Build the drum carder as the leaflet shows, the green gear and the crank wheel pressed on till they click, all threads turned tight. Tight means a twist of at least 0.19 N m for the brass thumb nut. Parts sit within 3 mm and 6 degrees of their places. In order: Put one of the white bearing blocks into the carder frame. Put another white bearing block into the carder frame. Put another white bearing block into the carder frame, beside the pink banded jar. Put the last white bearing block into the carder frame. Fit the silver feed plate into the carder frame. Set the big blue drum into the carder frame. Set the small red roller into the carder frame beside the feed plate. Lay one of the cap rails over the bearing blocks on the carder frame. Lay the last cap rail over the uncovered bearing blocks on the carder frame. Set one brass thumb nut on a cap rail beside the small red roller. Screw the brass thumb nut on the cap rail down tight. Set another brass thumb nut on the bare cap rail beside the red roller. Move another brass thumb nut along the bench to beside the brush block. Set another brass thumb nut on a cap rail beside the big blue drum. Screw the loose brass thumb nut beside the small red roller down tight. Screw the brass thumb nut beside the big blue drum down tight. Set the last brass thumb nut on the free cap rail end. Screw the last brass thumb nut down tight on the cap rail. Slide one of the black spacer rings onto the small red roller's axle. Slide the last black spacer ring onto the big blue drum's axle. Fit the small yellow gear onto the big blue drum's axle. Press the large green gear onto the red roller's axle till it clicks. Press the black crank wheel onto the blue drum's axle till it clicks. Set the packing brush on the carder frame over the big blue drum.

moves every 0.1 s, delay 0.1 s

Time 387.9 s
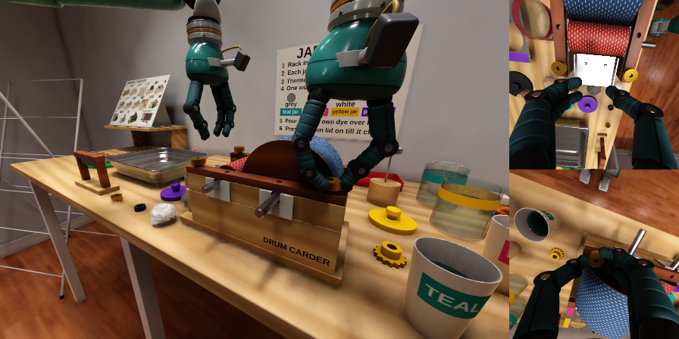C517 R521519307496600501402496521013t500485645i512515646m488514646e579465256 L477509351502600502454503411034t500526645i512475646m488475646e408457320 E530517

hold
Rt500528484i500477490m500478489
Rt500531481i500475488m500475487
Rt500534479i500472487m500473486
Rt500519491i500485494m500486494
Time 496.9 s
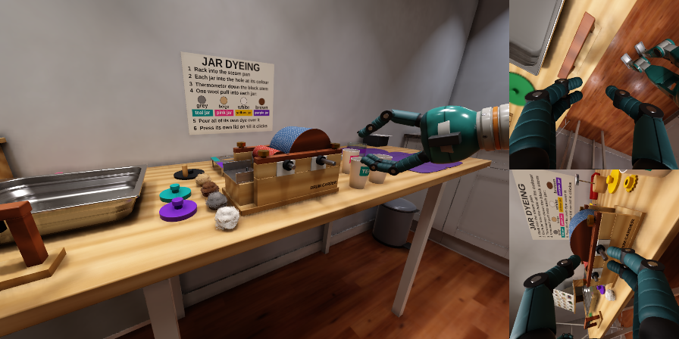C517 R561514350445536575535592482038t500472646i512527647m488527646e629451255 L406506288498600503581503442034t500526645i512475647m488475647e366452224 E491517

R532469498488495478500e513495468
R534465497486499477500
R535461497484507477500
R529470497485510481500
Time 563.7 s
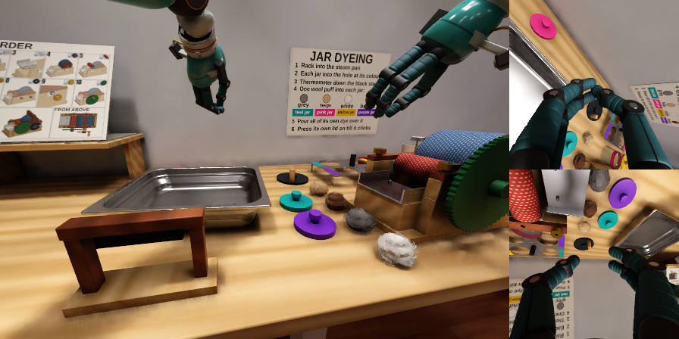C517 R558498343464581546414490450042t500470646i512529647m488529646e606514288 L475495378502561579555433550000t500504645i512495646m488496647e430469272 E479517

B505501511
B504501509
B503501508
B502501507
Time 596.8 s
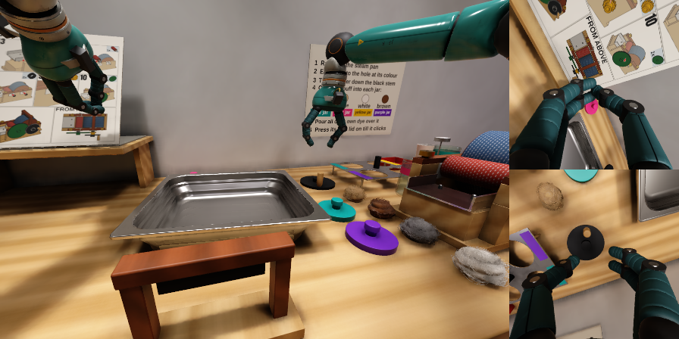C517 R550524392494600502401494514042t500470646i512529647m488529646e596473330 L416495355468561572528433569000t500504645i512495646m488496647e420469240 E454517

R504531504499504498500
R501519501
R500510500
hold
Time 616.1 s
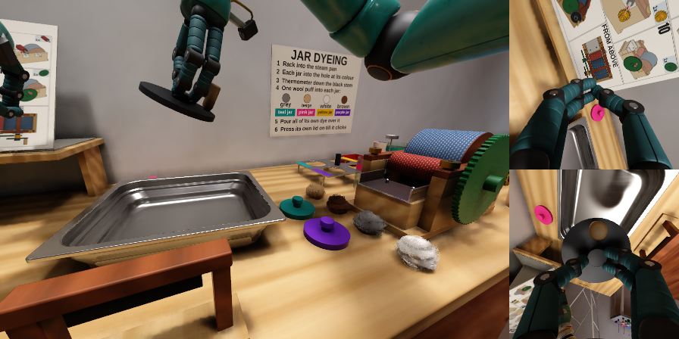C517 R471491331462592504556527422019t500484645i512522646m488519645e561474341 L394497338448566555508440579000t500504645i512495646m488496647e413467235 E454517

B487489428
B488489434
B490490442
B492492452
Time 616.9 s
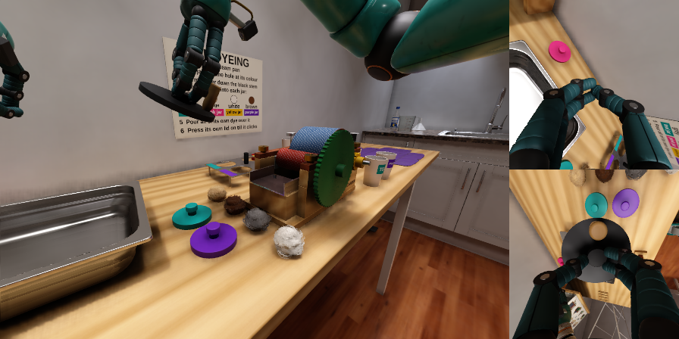C517 R471491331461592504556527422019t500484645i512522646m488519645e557474342 L394496337448565555508440579000t500504645i512495646m488496647e411467233 E454517

R499500501500500499500 B499495479
B499492465
B498489454
B498487445
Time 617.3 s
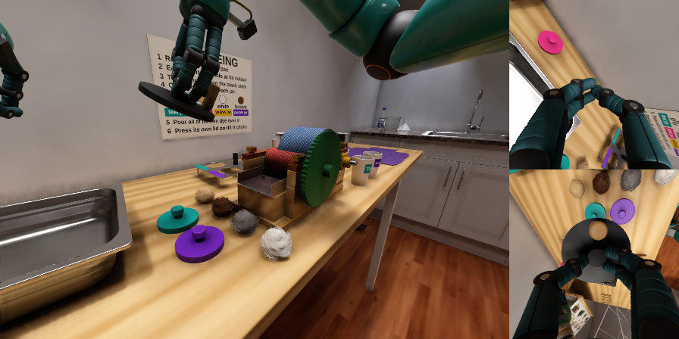C517 R471491331462593504556526422019t500484645i512522646m488519645e559474342 L394496337448565555508440579000t500504645i512495646m488496647e412467235 E454517

B497485437
B497484430
B496483425
B496482423
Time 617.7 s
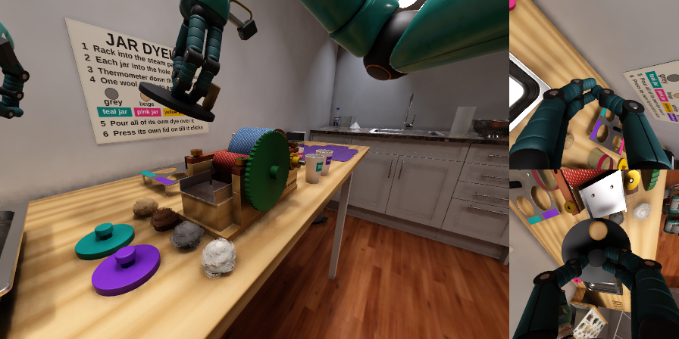C517 R471491331462592504556526422019t500484645i512522646m488519645e561474341 L394497338448566555508440579000t500504645i512495646m488496647e413467236 E454517

B496482422
B497482423
R500500499 B497483426
B497484430
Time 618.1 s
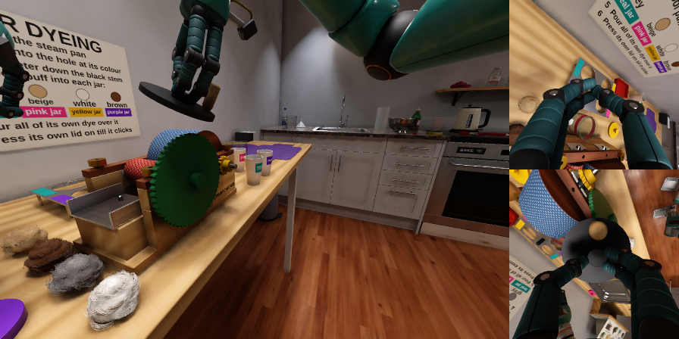C517 R471491331462592504556526422019t500484645i512522646m488519645e561474341 L394497338448566555508440580000t500504645i512495646m488496647e412467236 E454517

B497485436
B497487445
B498490455
B499492465
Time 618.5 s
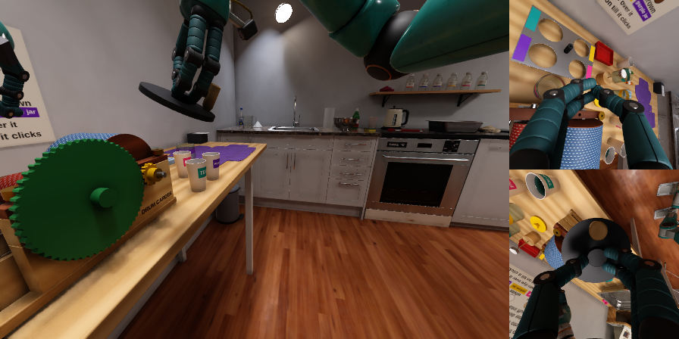C517 R471491331462592504556526422019t500484645i512522646m488519645e556474342 L394496337448565555508440580000t500504645i512495646m488496647e411467232 E454517

B499495477
B500497489
hold
hold
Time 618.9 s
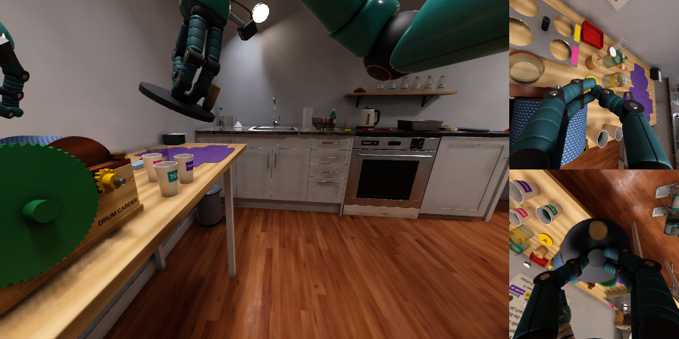C517 R471491331462592504556526422019t500484645i512522646m488519645e556474342 L394496337448565555508440579000t500504645i512495646m488496647e411467232 E454517

hold
hold
hold
hold
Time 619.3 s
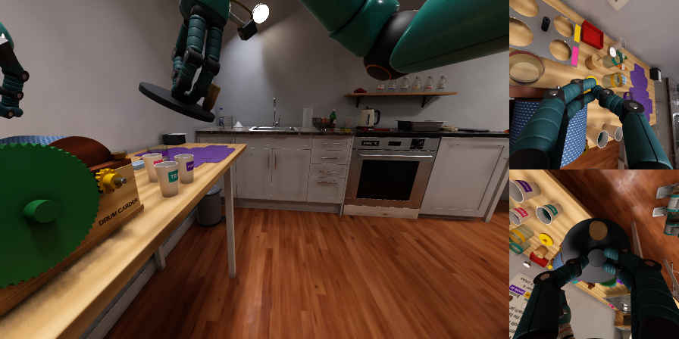C517 R471491331462592504556526422019t500484645i512522646m488519645e556474342 L394496337448565555508440579000t500504645i512495646m488496647e411467232 E454517

hold
E510500
E534500
L500500500 E568500
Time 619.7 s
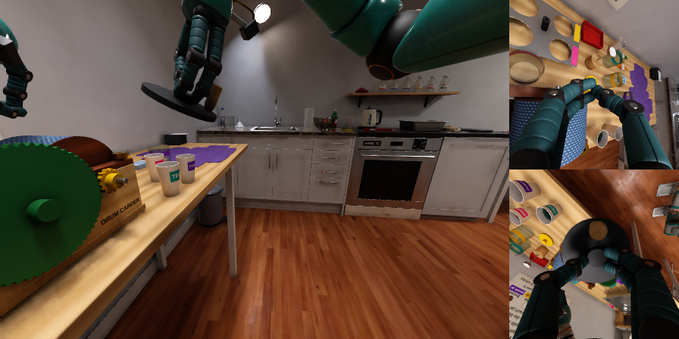C517 R475491332462592506553526419019t500484645i512522646m488519645e561474339 L399497342450565557512440579000t500504645i512495646m488496647e411467236 E457517

E601500
E621500
E626500
E613500
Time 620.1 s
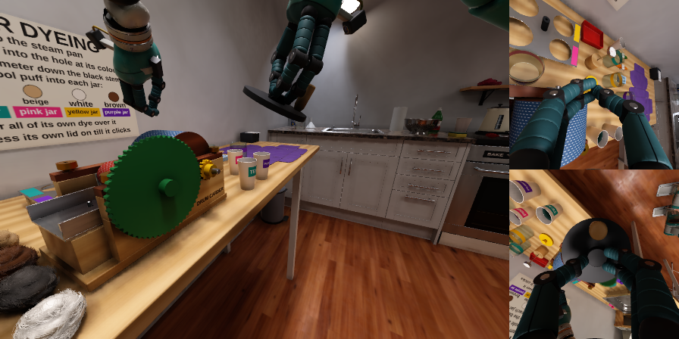C517 R522491332469592522511526404019t500484645i512522646m488519645e602474300 L458497374481565573546440565000t500504645i512495646m488496647e422467274 E483517

E584500
hold
hold
hold
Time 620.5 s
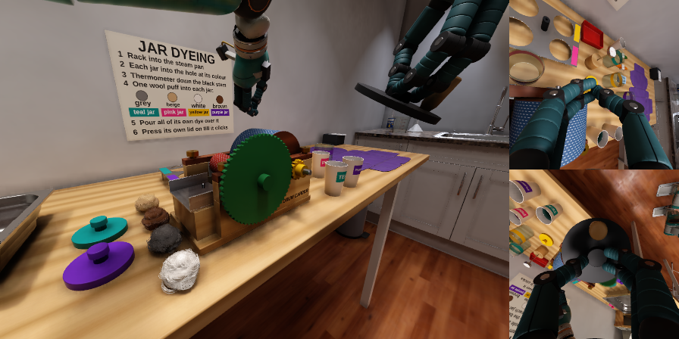C517 R549491321476592530483526405019t500484645i512522646m488519645e617474267 L500497380503565576563440550000t500504645i512495646m488496647e437467294 E500517

hold
hold
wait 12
Rt500522489i500481493m500488497
hold
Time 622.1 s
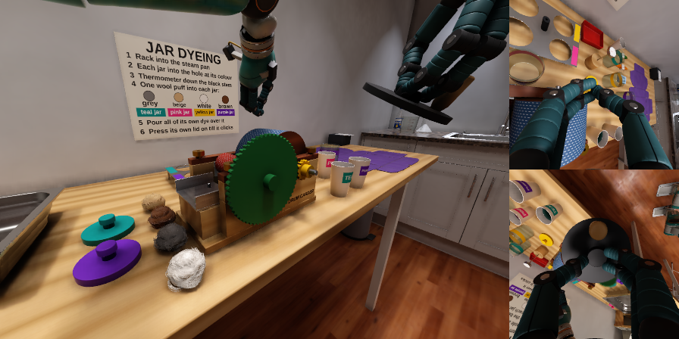C517 R549491320476592530483526405020t500484645i512522646m488519646e617474267 L500497380503565576563440549000t500504645i512495646m488496647e437467294 E500517

hold
hold
Ri500478491m500486495
hold
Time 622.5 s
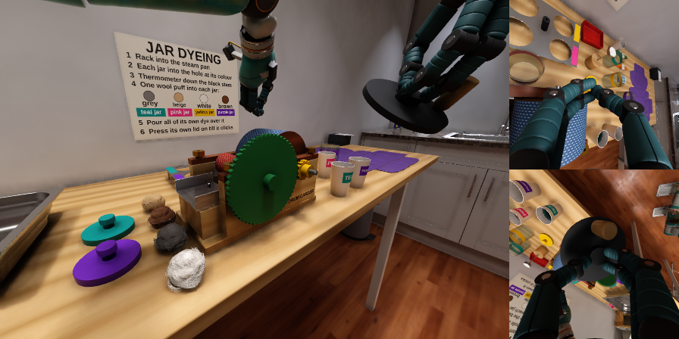C517 R549491320476592530483526405015t500488644i512522646m488519646e617474267 L500497380503565576563440549000t500504645i512495646m488496647e437467294 E500517

hold
hold
hold
Rt500517492
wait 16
Rt500516493m500485494
hold
hold
hold
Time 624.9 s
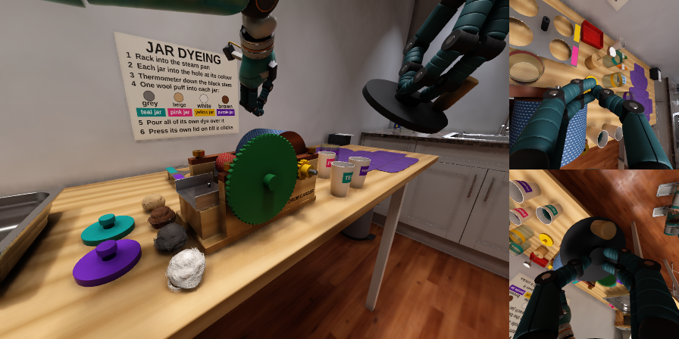C517 R549491320476592530483526405016t500487644i512522646m488518646e617474267 L500497380503565576563440549000t500504645i512495646m488496647e437467294 E500517

hold
hold
hold
hold
hold
hold
hold
hold
hold
hold
hold
hold
hold
hold
hold
Rt500516493i500477490m500485494
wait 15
Rt500516494
hold
hold
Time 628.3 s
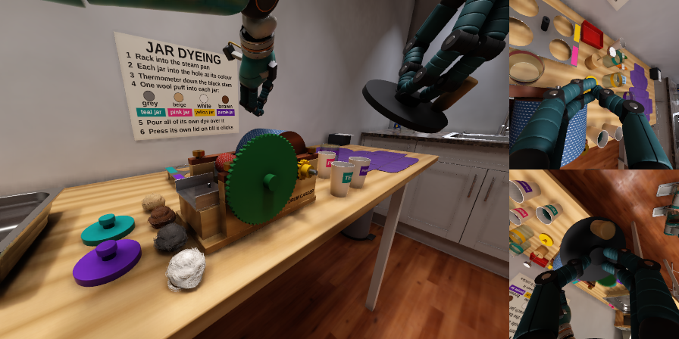C517 R549491320476592530483526405016t500487645i512521646m488518646e617474267 L500497380503565576563440549000t500504645i512495646m488496647e437467294 E500517

hold
hold
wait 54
R497511501509494504500 L499500500500509512500
R495522503519488507500 L498500500500519523500
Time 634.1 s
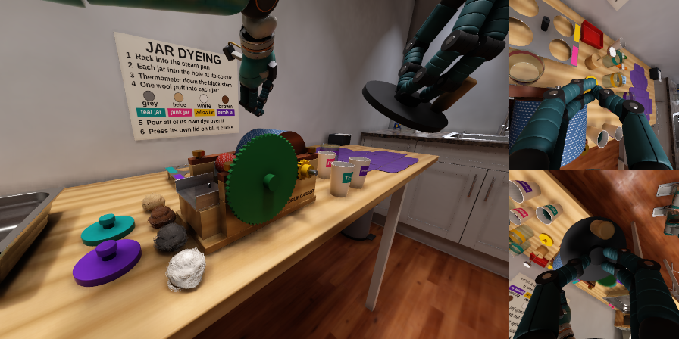C517 R549492321476592531484528405016t500487645i512521646m488518646e618476265 L500497380503566575564441549000t500504645i512495646m488496647e437466294 E500517

R495528503523486507500 L498500499499523528500
R494526503524487507500 L497500499499524528500
R493527504525488506500 L497500500499524528500
R493527504526488505500 L497501500499524528500
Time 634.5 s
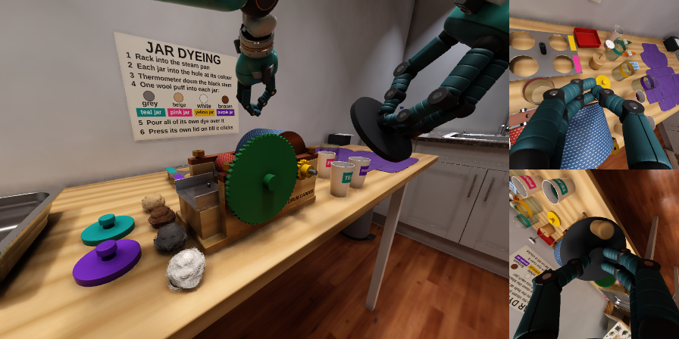C517 R546503323459574553497557418016t500486645i512521646m488518646e627490249 L499497380501567574594475521000t500504645i512495646m488496647e437462294 E500517

R493526504526489505500 L498500499499524527500
R494527504526491505500 L497501499498524527500
R493527504527492504500t500514494i500479490m500487495 L497501500498524527500
R493527505527493503500t500513495i500481492m500489496 L497500500498524527500
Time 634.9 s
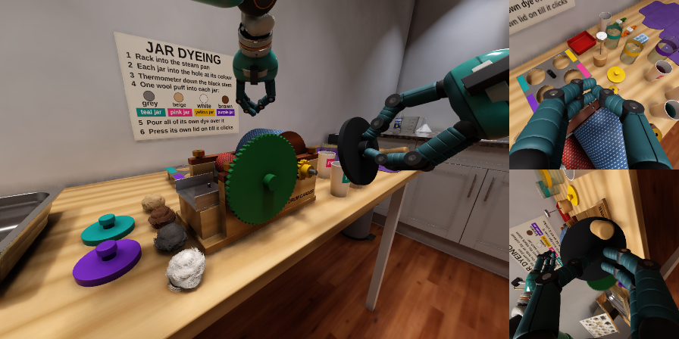C517 R543516325444542571504587451016t500486645i512521646m488518646e628507234 L498497379500569572596520482000t500504645i512495646m488496647e437458293 E500517

R493526506527494503500t500512495i500482492m500490496 L497500500498524527500
R492526507527495503500t500511496i500483493m500491497 L497500500498525527500
R489523510524497503500 L498501500498525527500
R487519513519498502500 L497500499498525527500
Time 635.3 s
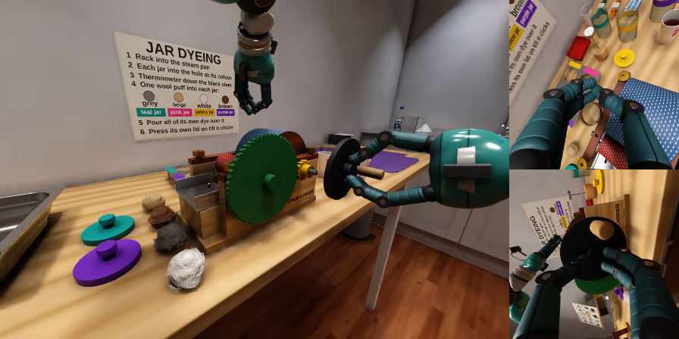C517 R540525328438515577503599483016t500486645i512521646m488518646e621523225 L497497379498570571573550453000t500504645i512495646m488496647e438454293 E500517

R487511513511499501500e480523505 L498500499497525526500
R490504512e485515508 L497501500497525526500
R494499508t500513495m500490496e492506507 L498501500497525526500
Re497501504 L497500500497525526500
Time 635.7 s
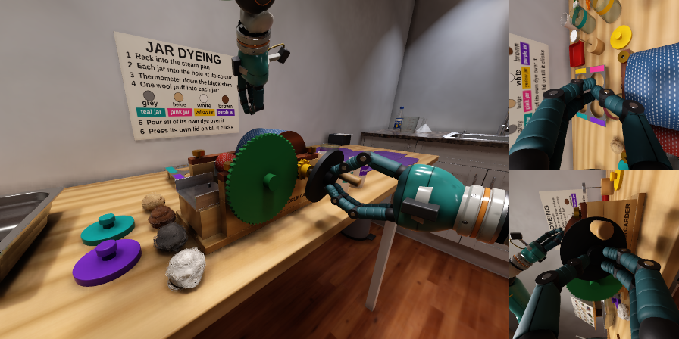C517 R535529333437503578502600497017t500486646i512521646m488518646e615530227 L496497379496572570528568432000t500504645i512495646m488496647e439452292 E500517

R499500501t500515493i500481492m500489495 L498501499496525526500
Rt500517492i500479491m500487495 L497501499496526526500
R500499500501500500500t500519491m500486494 L497499500496526526500
Ri500477490m500485494 L497500500496526526500
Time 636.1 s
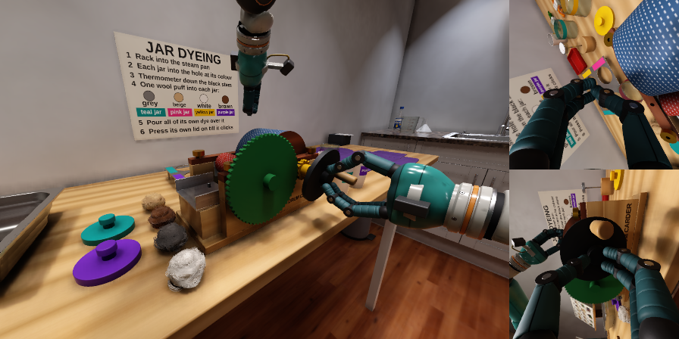C517 R534529333437504578502600497016t500486645i512521646m488518646e615530228 L494497379494573568475565428000t500504645i512495646m488496647e441450292 E500517

L498501499496526526500
L498500500496524523500
L499500500497515514500
hold
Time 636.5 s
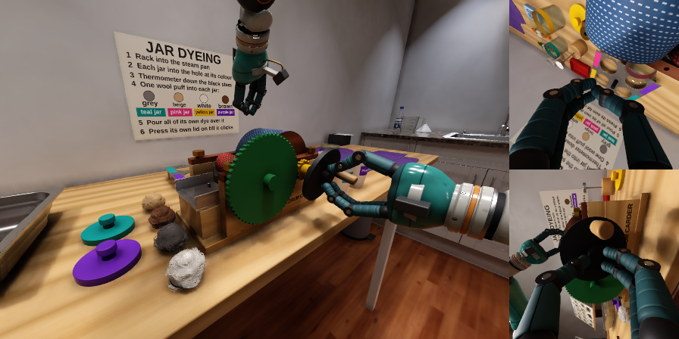C517 R534529333437503578502600498016t500486645i512521646m488518646e615530228 L493498379491574566432544442000t500504645i512495646m488496647e442448291 E500517

L500501500500501501500
L500500500
hold
hold
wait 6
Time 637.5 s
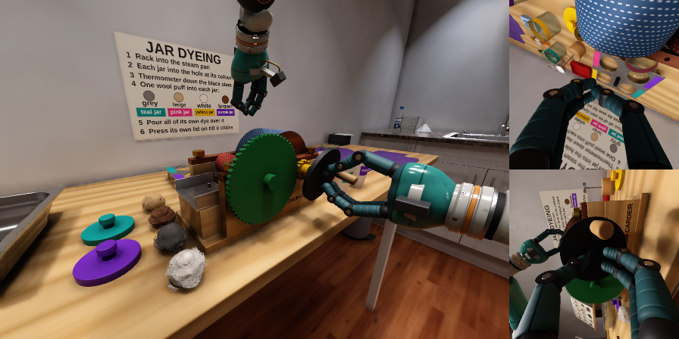C517 R534529333437503578502600498016t500486645i512521646m488518646e615530228 L493498379491574566429542443000t500504645i512495646m488496647e442448291 E500517

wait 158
R499498500497501498500
R498497499495501496500
R498497498494501496500
R498497499494501496500e501497505
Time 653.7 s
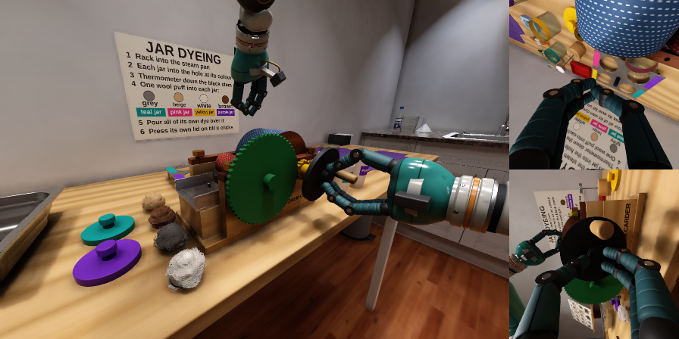C517 R534528333438511578506599491016t500486645i512521646m488518646e614531228 L493498379491574566429542443000t500504645i512495646m488496647e442448291 E500517

R498497499494501496500
R498496499495501496500
R498497498495501495500
R498497498495500496500
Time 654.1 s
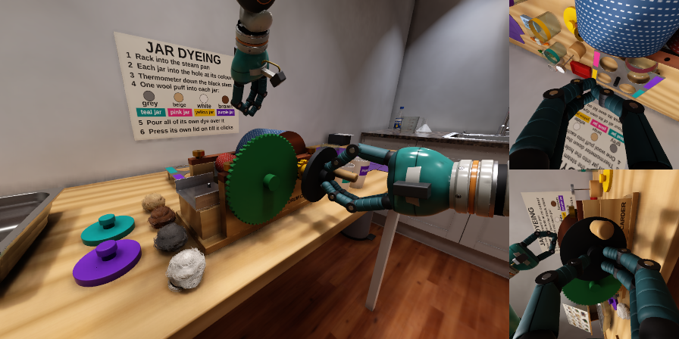C517 R533527332441521578512598483016t500486645i512521646m488518646e614530231 L493498379491574566429542443000t500504645i512495646m488496647e442449291 E500517

R499498499496500498500
hold
hold
hold
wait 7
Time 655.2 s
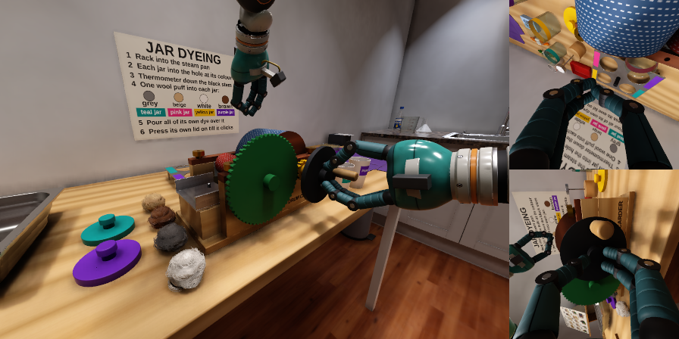C517 R533527332441525577514597480016t500486645i512521646m488518646e614529232 L493498379491574566429542443000t500504645i512495646m488496647e442448291 E500517

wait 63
R500499501
R500498502
R499499502
R498500502
R497500503
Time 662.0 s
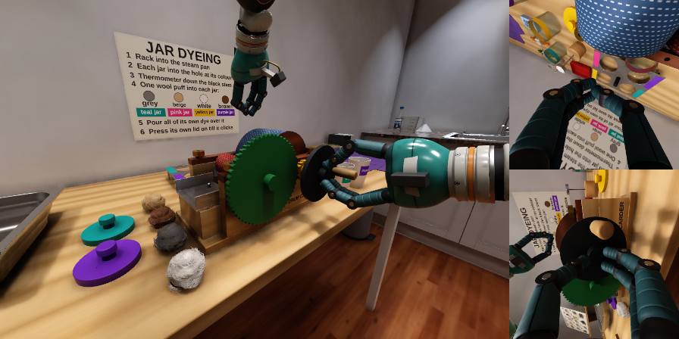C517 R532527333441525577514597480016t500486645i512521646m488518646e614529233 L493498379491574566429542443000t500504645i512495646m488496647e442448291 E500517

R497499503
R498499502
hold
hold
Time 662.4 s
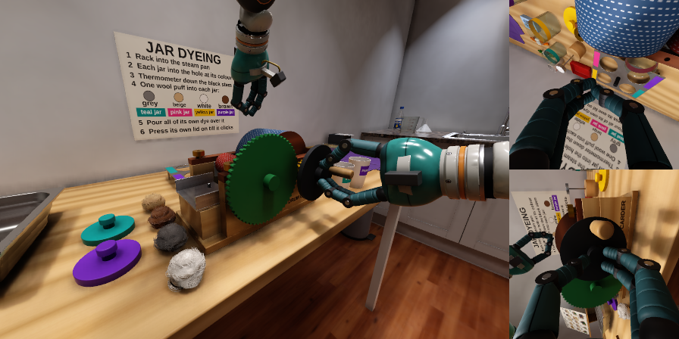C517 R531526334441525577514597480016t500486645i512521646m488518646e613529234 L493498379491574566429542443000t500504645i512495646m488496647e442448291 E500517

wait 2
R500500501 L500508499
R499500502 L500516498
R498500502 L500519497
R498500502 L501517497
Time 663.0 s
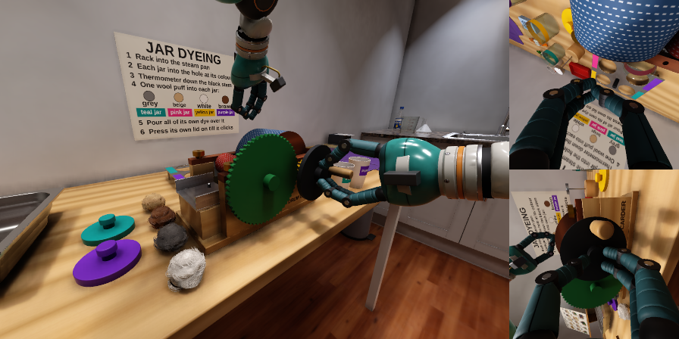C517 R531526335441525577514597480016t500486645i512521646m488518646e613530235 L493503378491574566429542443000t500504645i512495646m488496647e441450292 E500517

R499500502 L501516497
R499500502 L502514496
R498499502 L502510496
R498499502 L502508496
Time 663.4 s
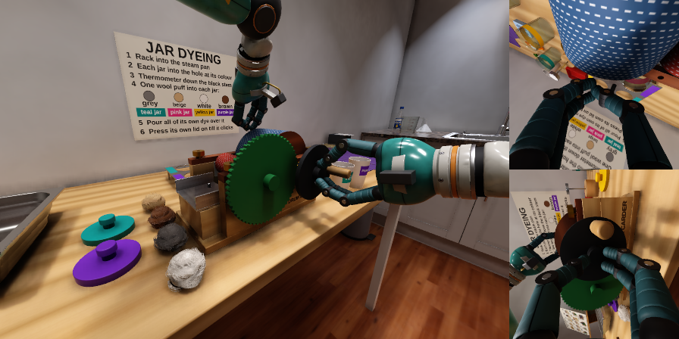C517 R531526335441525577514597480016t500486645i512521646m488518646e612530236 L494508377491574566429542443000t500504645i512495646m488496647e441453292 E500517

R498500502 L503506495
L504504495
R499500501
hold
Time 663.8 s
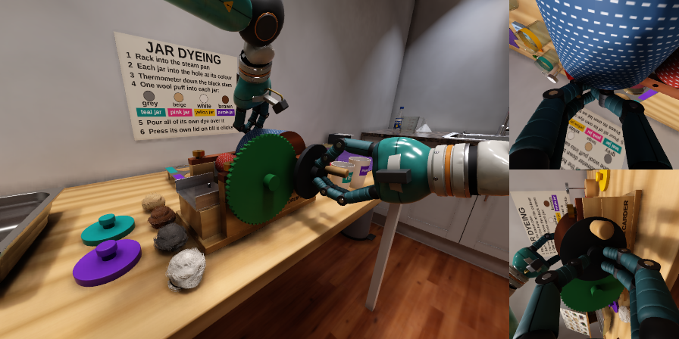C517 R530526336441525577514597479016t500486645i512521646m488518646e612530236 L495510375491574567430543443000t500504645i512494646m488496647e441453292 E500517

hold
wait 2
R497500504 L504503496
R495500506 L505503495
R493500508 L507504494
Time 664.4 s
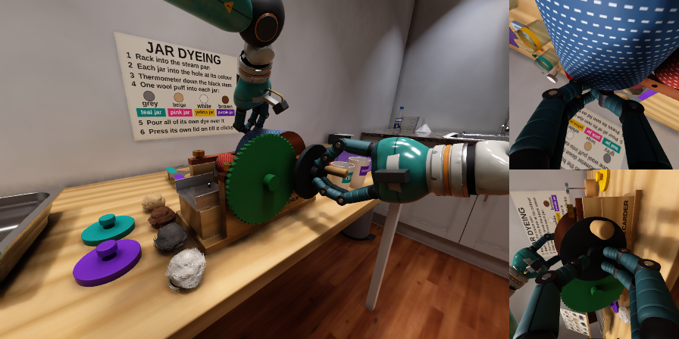C517 R530527336441525577514597479016t500487645i512521646m488518646e611530237 L494510375491574567430543443000t500504645i512493647m488496647e441453293 E500517

R492500510i500476489m500485495 L508504493
R491500511501500500500t500522489i500481494m500484494 L509505492m500505499
R491501511 L510505492t500498499
R491501511 L511505492
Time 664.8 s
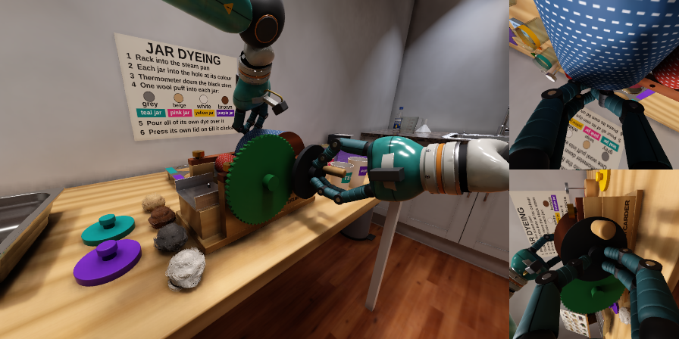C517 R529526337441526577515597479016t500488644i512523645m488519646e610530238 L494510375490574567431543442000t500504645i512491648m488496647e441453293 E500517

Lt500492496i500510496m500509496
Lt500479487i500521489m500519489
Lt500469476i500531482m500529481
Lt500470476i500531481m500530480
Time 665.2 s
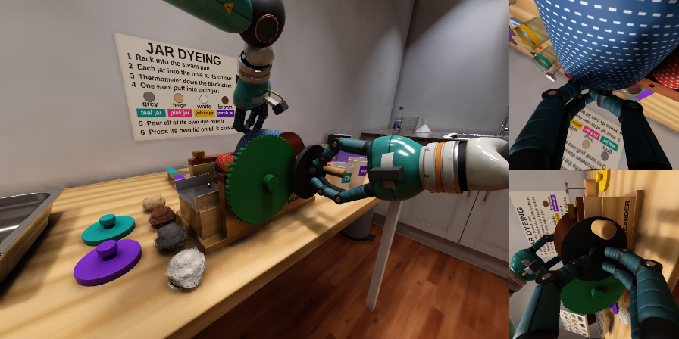C517 R529526337442526577516597479016t500489644i512523645m488519646e610530238 L494510375489574567431543442000t500494640i512494646m488502644e441453293 E500517

Lt500484489i500520489m500517490
Lt500493496i500516492m500506496
hold
R491501512 Lt500508505i500505499m500493504
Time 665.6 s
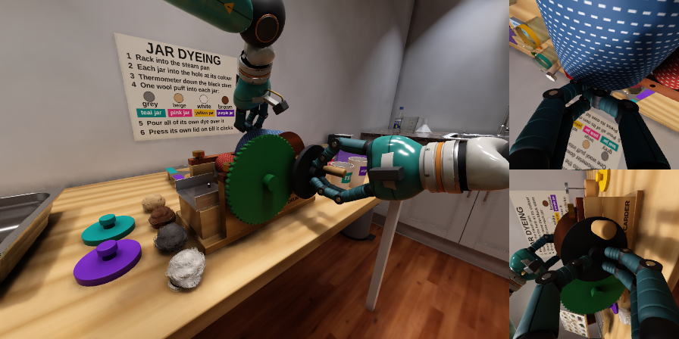C517 R529526337442526577516596479016t500489644i512523645m488519646e610530238 L494510375490574567431543442000t500491638i512493646m488507641e441453293 E500517

R490501512 Lt500514507i500502500m500489505
R490502513 Lt500482487i500529484m500519489
L511506493t500484489i500528485m500518490
Lt500479484i500533480m500522486
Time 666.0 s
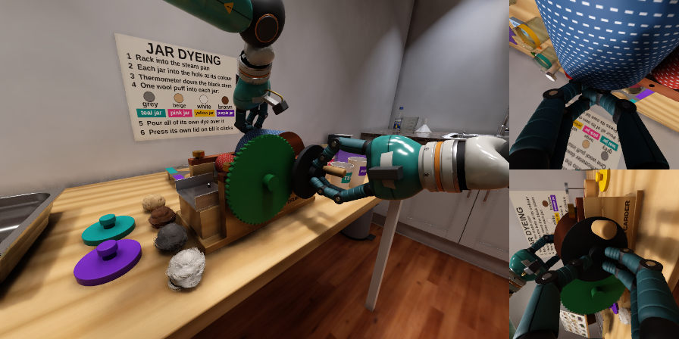C517 R529526337442526577516596479016t500489643i512523645m488520646e610530239 L494510375489573567431543442000t500490639i512494647m488508642e441453293 E500517

hold
Lt500480484m500519486
Lt500515507i500501500m500487505
hold
R492502510 L508506495t500480483i500532481m500518487
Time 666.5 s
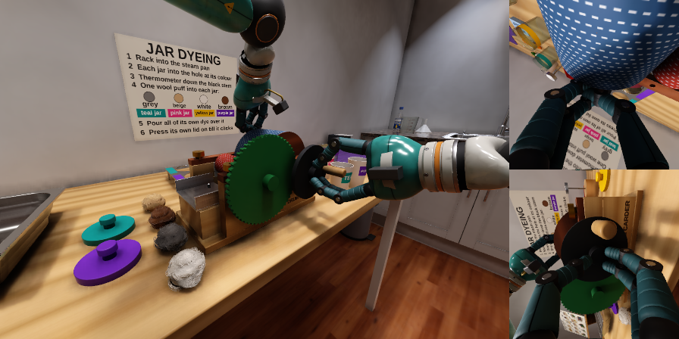C517 R529526337442526577516596479016t500489643i512523645m488520646e610530239 L494510375489573567431543442000t500492640i512493648m488506644e441453293 E500517

R495502506 L506504498t500480484i500531481m500520486
R498502502 L504503500t500514506i500502499m500489504
R501502499 L501503501499503501500
R502501497 L500502501i500498501
